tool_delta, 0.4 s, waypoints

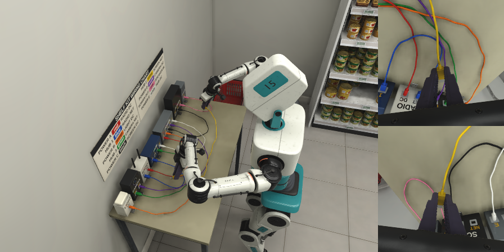R 19 1323 1442, -24 94 26, -72 1 -69, 14. L -153 1322 911, -34 93 -11, 29 -1 -96, 14. Base. Camera 1431, -5 72 69, 100 6 0

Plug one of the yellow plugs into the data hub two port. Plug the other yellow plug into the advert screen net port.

R456568525484499461486 L501369508519500546486 B500500500
